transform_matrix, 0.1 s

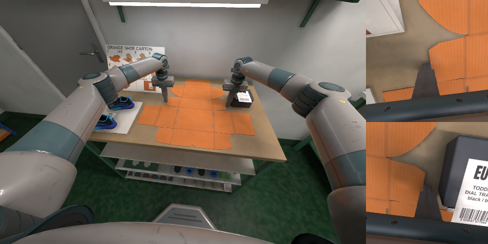R 778 -225 17, 0 2 -100, -3 -100 -2, 0. L 788 190 16, 0 -3 -100, -2 -100 3, 0. Base. Head 6 49. Camera 136 8 552, 65 6 -76, 10 -100 0
right matrix: 1.000 -0.025 0.000 0.778 -0.025 -0.999 0.024 -0.225 0.000 -0.024 -1.000 0.017; gripper: 0.000
left matrix: 1.000 -0.025 -0.005 0.788 -0.025 -0.999 -0.025 0.190 -0.004 0.026 -1.000 0.016; gripper: 0.000
base: 0.000 0.000 0.000
head: 0.098 0.850

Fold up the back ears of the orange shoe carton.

right matrix: 1.000 -0.024 0.008 0.777 -0.025 -0.978 0.206 -0.221 0.003 -0.206 -0.978 0.032
left matrix: 1.000 -0.024 -0.010 0.787 -0.026 -0.979 -0.201 0.187 -0.005 0.201 -0.980 0.030; gripper: 0.001
